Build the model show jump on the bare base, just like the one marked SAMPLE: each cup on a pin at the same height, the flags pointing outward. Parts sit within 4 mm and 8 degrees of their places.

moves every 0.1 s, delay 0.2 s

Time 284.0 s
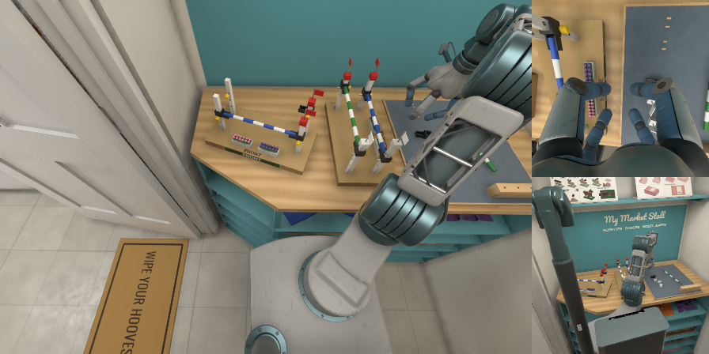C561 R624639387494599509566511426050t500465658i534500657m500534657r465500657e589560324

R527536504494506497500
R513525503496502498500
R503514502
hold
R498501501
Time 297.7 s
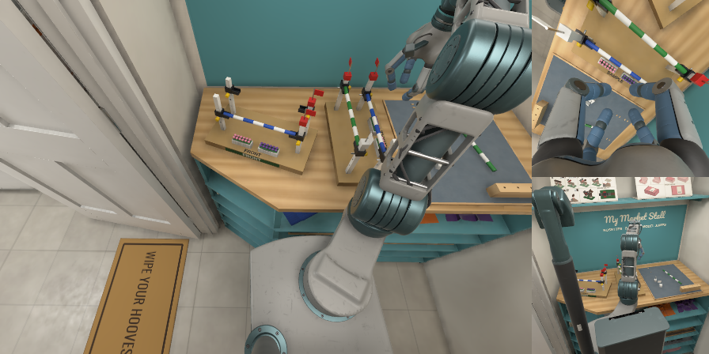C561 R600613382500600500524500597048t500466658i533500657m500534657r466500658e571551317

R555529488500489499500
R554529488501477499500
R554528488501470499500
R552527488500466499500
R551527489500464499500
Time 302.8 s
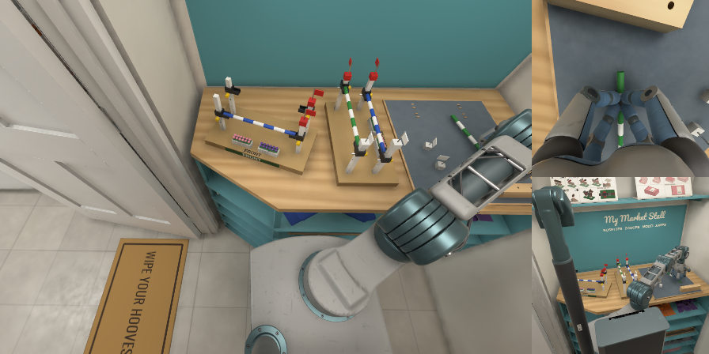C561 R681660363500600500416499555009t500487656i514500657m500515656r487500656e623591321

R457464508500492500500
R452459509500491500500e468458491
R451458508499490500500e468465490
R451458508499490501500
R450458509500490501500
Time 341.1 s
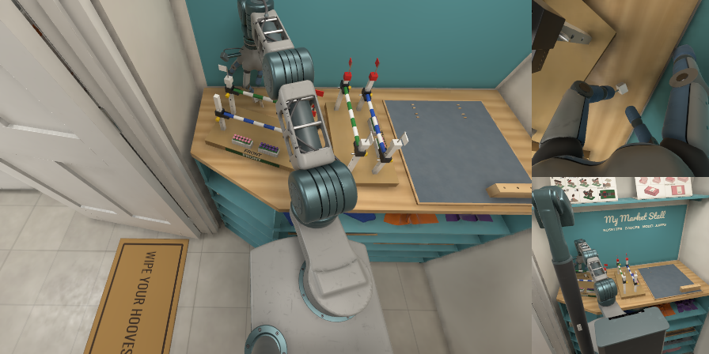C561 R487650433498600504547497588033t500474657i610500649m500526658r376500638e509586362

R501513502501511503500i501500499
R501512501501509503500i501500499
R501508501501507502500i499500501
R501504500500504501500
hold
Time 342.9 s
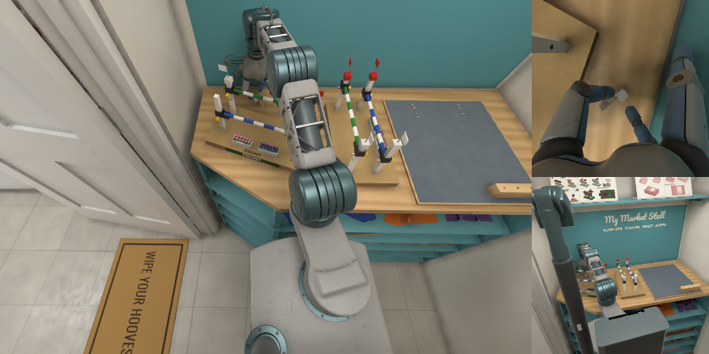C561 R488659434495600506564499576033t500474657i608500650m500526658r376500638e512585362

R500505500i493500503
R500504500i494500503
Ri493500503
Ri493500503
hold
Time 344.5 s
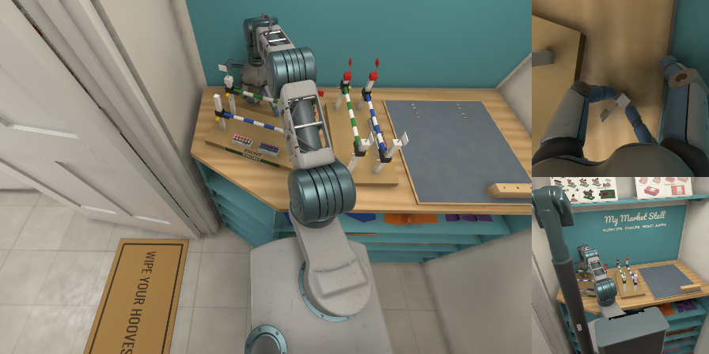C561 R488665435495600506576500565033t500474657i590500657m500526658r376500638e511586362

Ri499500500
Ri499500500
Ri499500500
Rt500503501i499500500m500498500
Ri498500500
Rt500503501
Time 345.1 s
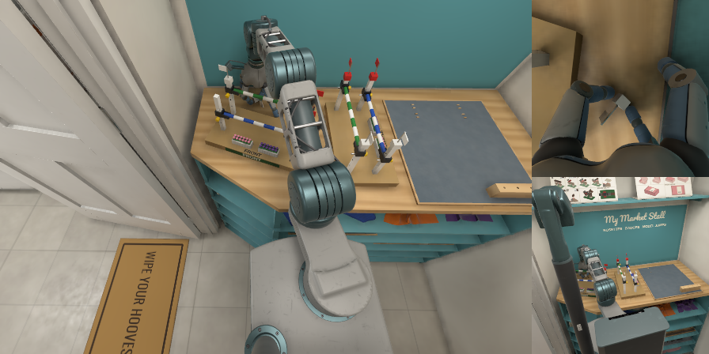C561 R488666435495600507576500565033t500474657i588500657m500526658r376500638e511586362

Rt500503501i498500500m500498501
Rt500503500i498500500m500498500
Rt500503500i498500500m500498500
Rt500503500i498500500m500498500
Rt500503500i498500500m500498500
Rt500503500m500498500
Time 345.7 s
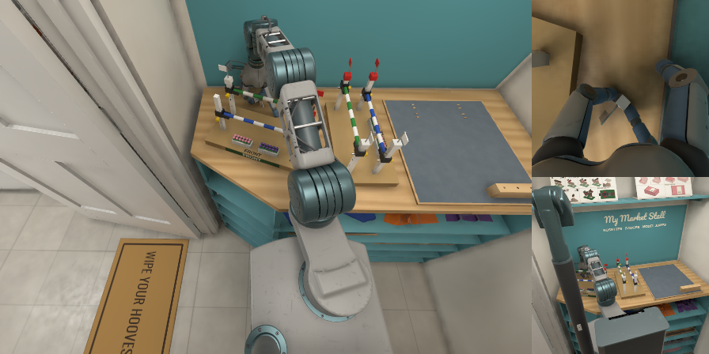C561 R488666435495600507576500565024t500479659i585500657m500523658r376500638e511586362

Rt500503500m500498500
Rt500503500m500498500
Rt500503500
Rt500503500m500498500
Rt500503500
Rt500503500
Rt500504499
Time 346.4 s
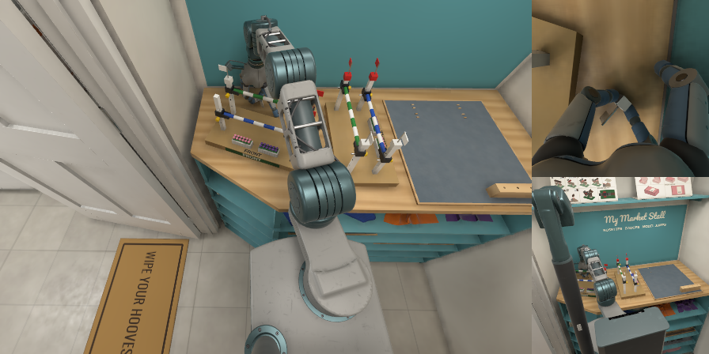C561 R488666435494600507576500565018t500484660i583500657m500521659r376500638e511586362

Rt500506498
Rt500508496
R500499500
R500497500
R500494500t500505498
R500490500t500506497
R500486499500497500500t500506498
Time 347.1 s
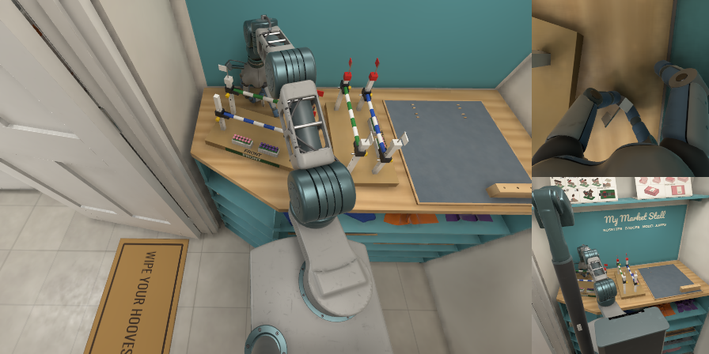C561 R488665435495600507576500565017t500488658i583500657m500524660r376500638e511586362

R500482499500494500500t500507497
R501478498500493500500
R501476498500492499500t500507497
R500480499500493499500
R500488500500496500500
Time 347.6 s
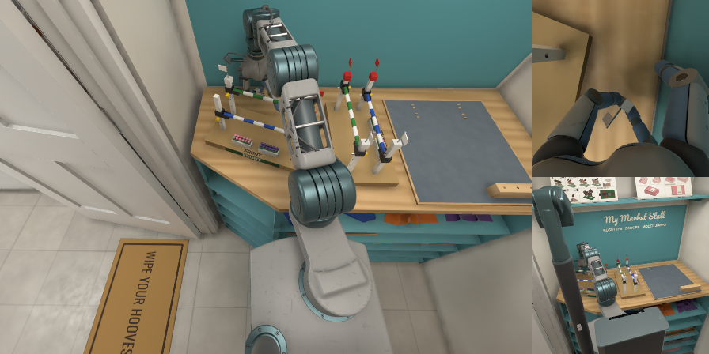C561 R488657434494600507572499570017t500490658i583500657m500526661r376500638e512583361

R500494500
hold
hold
hold
hold
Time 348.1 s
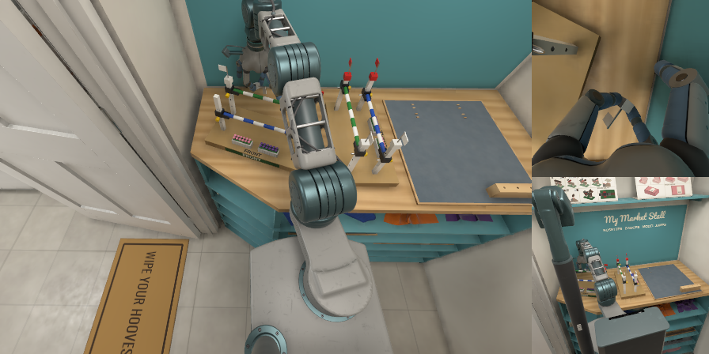C561 R488651434494600507567499574017t500491658i583500657m500527661r376500638e512582361

R500491500502500500500
R501481499503500499500
R502465497504500499500
R505454496505500498500
R516451491504501498500
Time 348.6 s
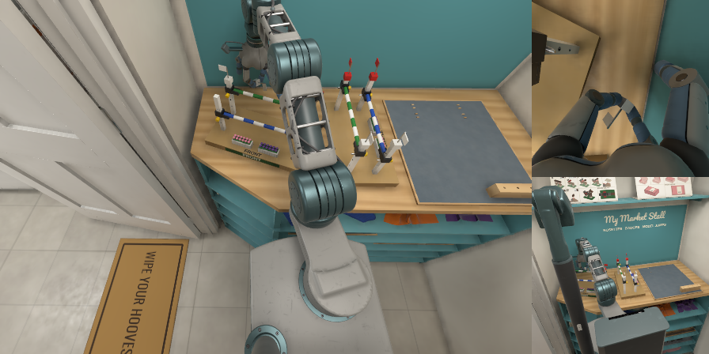C561 R488643434495599511567495574017t500491658i583500657m500527661r376500638e512577357

R528455486503503499500
R541466481501505499500
R548477477499506499500
R551484475497507499500
R552487475497507500500
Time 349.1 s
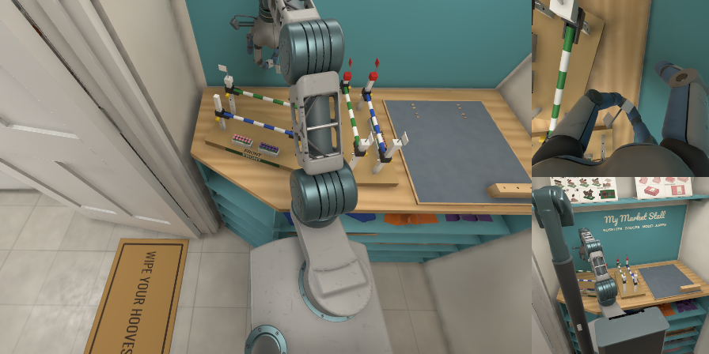C561 R505622426498599516571491570017t500491658i583500657m500527661r376500638e520562345

R553488475497507500500
R553488475498507499500
R552488475499507499500
R551488475499507499500
R553488475500507499500
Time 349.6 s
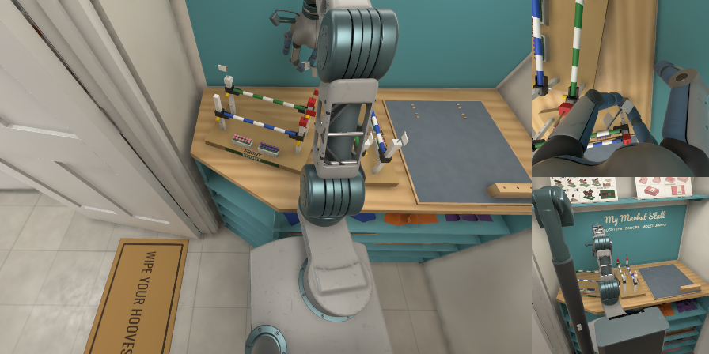C561 R533616412500599513579492560017t500491658i583500657m500527661r376500638e533553332

R552488475501507499500
R552489474501507499500
R553491474500507498500
R553494475500507498500
R552496475500507499500
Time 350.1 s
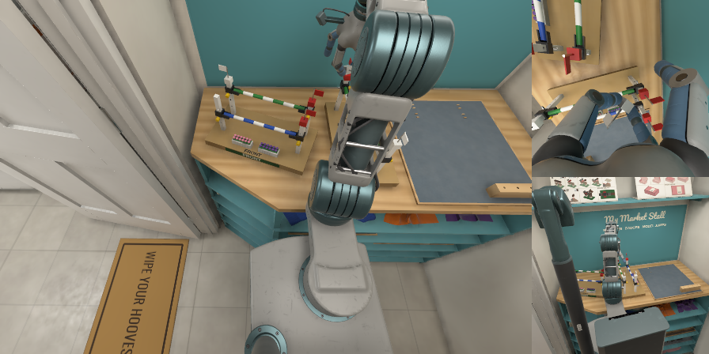C561 R558610400503599514586490550017t500491658i583500657m500527661r376500638e540550321

R553499474499507499500
R553503474498507499500
R552506475497507500500
R553508476497507500500
R553512476496507501500
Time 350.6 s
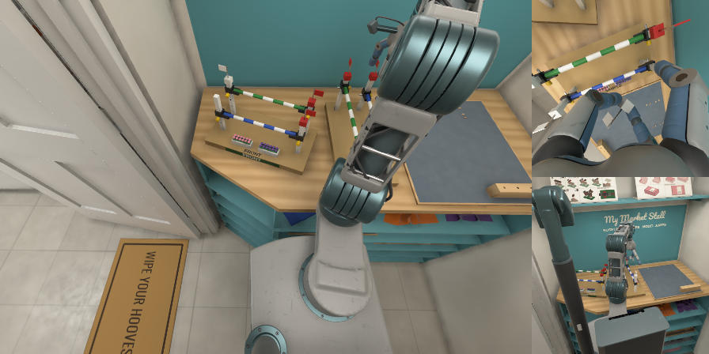C561 R590610385506599512592490538017t500491658i583500657m500527661r376500638e550548314

R551515476496507502500
R551518476496507502500
R551520476496507502500
R550521477496507503500
R549521477497507503500
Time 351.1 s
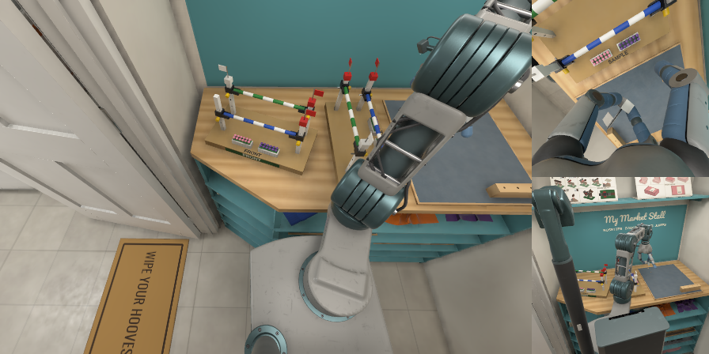C561 R617618371503600504596496526017t500491658i583500657m500527661r376500638e565551317

R550522476498507502500
R549522476499506501500
R549522476500506500500
R549521476500507499500
R549521476501507498500
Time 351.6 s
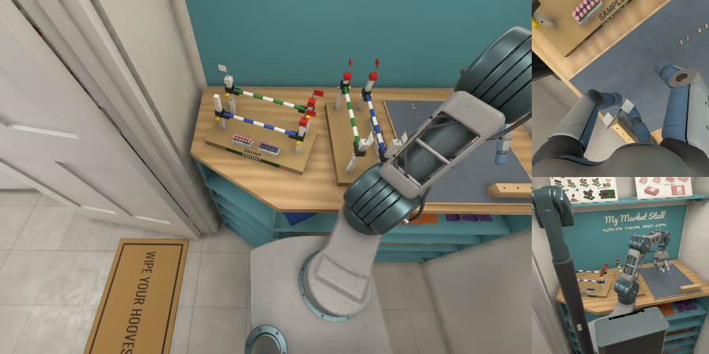C561 R641629360499600500599501516017t500491658i583500657m500527661r376500638e581555318

R549522476502507497500
R549522476503507496500
R547522477504506495500
R541523479504505494500
R533522483503504495500
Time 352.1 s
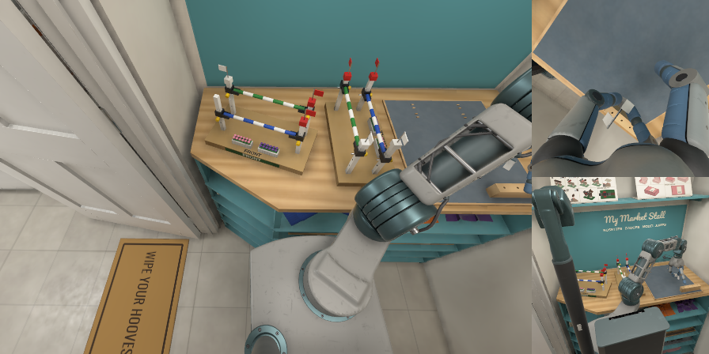C561 R670642346504600504600496502017t500491658i583500657m500527661r376500638e603564314

R519516491502502496500
R508510497
hold
hold
hold
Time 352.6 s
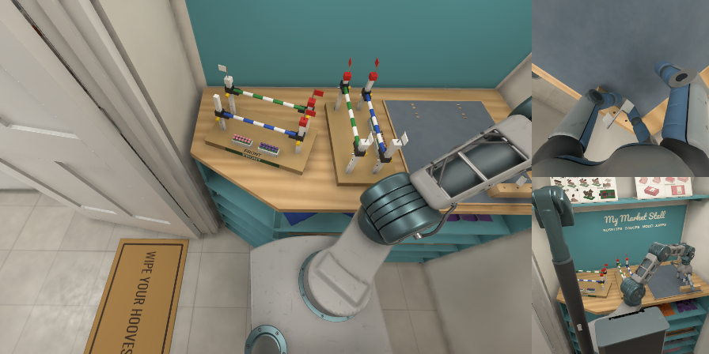C561 R680650341509599506600491498017t500491658i583500657m500527661r376500638e609567311

hold
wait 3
R500505500t500499500m500494498
R500510500501500500500t500498500
R500511500
R500509499
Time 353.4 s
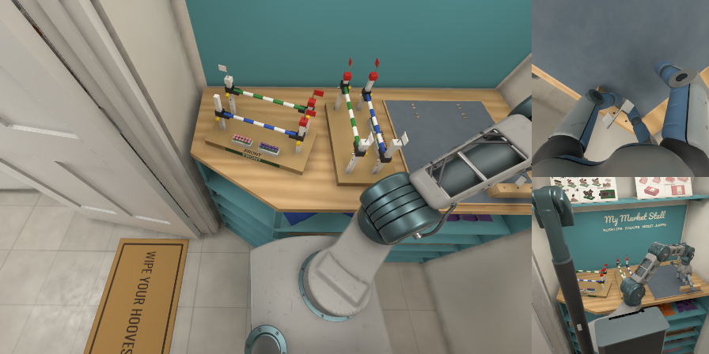C561 R680651341510599507600490498018t500490658i583500657m500526661r376500638e609567311

R499509500t500504498
R499509501t500505498m500495499
R500508501
R500507501
R500507500
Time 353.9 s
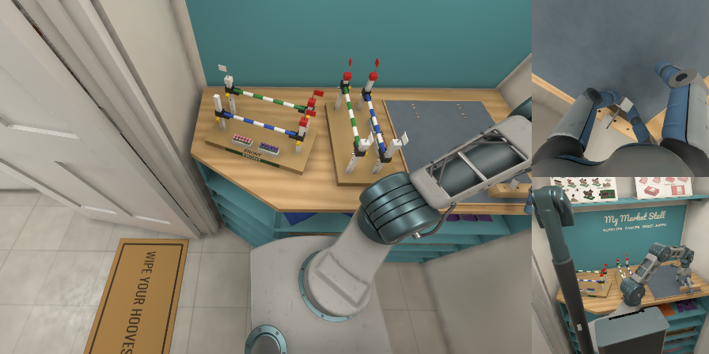C561 R680656341510599507600490498018t500489658i583500657m500525661r376500638e610569312

R500507500
R500507499
R500507498
R500507498
R500507498
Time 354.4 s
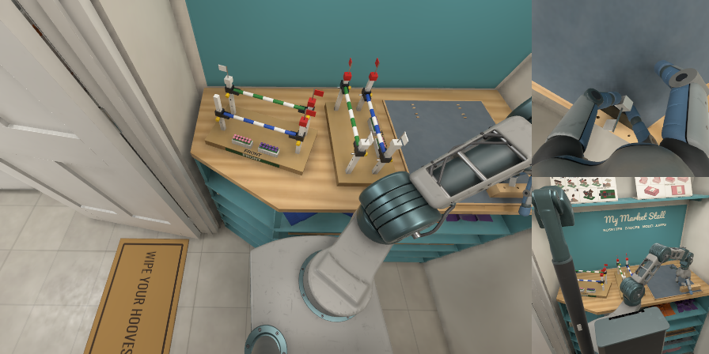C561 R680660341510599507600490498017t500489658i583500657m500525661r376500638e611570312

R500506497
R500505497
R500504497
R500503498
R500502498
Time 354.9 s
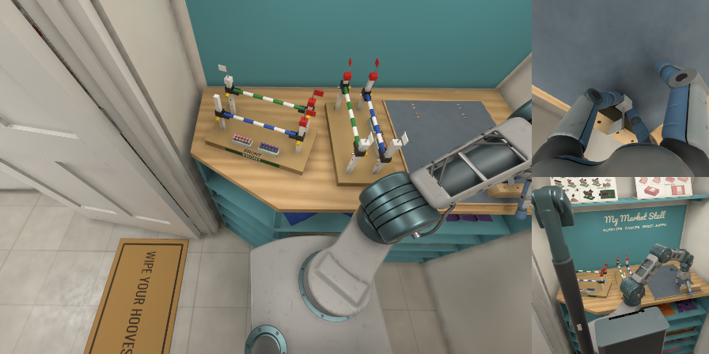C561 R680663340510599507600490498017t500489658i583500657m500526661r376500638e611570312

R500502499
hold
Rt500502499
hold
Rt500503499
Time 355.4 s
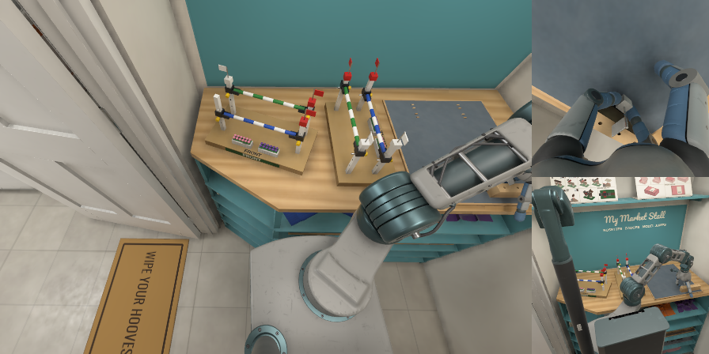C561 R680664339510599507600490498017t500490658i583500657m500526661r376500638e612571312

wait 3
Rt500502499m500497499
Rt500500499m500499500
Rt500498500m500502500
Rt500495500m500504499
Rt500485500i512500497m500508498
Rt500483499i522500493m500509497
